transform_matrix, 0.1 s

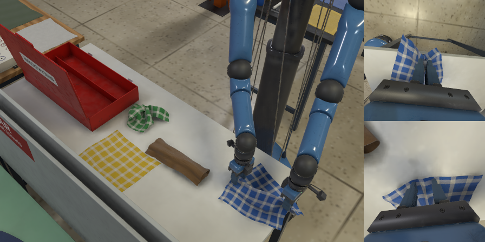R 536 -57 15, 0 0 -100, -83 55 0, 38. L 641 143 80, 6 -3 -100, 89 -46 7, 10. Base. Camera 1490 -24 1305, -66 -20 -72, -31 95 3
right matrix: -0.551 -0.835 -0.001 0.536 -0.835 0.551 0.004 -0.057 -0.003 0.003 -1.000 0.015; gripper: 0.038
left matrix: 0.461 0.885 0.058 0.641 0.887 -0.460 -0.029 0.143 0.001 0.065 -0.998 0.080; gripper: 0.010
base: 0.000 0.000 0.000

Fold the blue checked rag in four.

right matrix: -0.550 -0.835 -0.001 0.537 -0.835 0.550 0.004 -0.058 -0.003 0.003 -1.000 0.014
left matrix: 0.461 0.885 0.058 0.641 0.887 -0.460 -0.030 0.143 0.000 0.065 -0.998 0.080; gripper: 0.006
